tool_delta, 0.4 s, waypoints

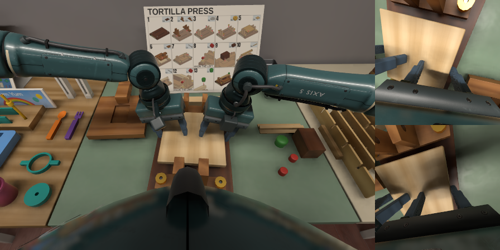R 77 422 308, -21 98 3, 97 21 -7, 64. L -44 422 318, 21 98 -1, -97 21 6, 65. Base. Head 0 51. Camera 500, 0 78 63, 100 0 0

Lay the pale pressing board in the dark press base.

R497492505505500500495 L502490505505500501495 B500500500
